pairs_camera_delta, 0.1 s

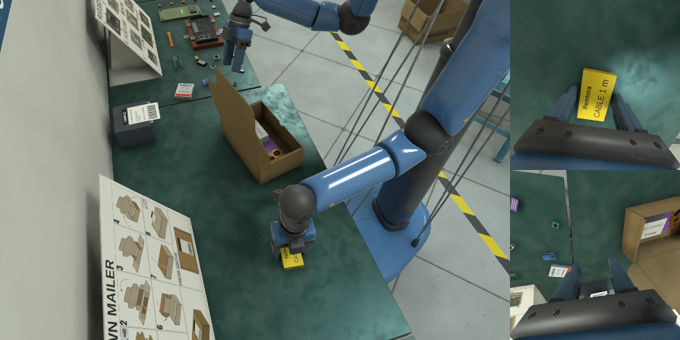R -75 -338 1172, -22 82 52, 52 55 -65, 50. L 89 203 920, 2 61 79, 99 -14 9, 64. Base. Camera 870, -2 -61 -80

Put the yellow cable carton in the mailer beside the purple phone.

R: position x=+0 y=+0 z=+0 | L: position x=+0 y=-1 z=-1 grip=-17 | base forward=+0 left=+0 turn_left=+0.0
